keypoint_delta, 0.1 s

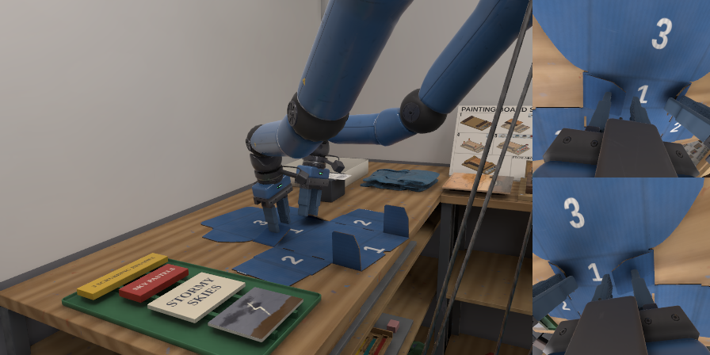R 103 356 1179, -15 97 -18, 63 24 74, 36. L 22 355 1083, 16 97 18, 63 -24 73, 36. Base. Camera 394, -1 21 98, 100 3 0

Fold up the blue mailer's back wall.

R508456501490503488532506537 L497457486512500513469504464 B500500500
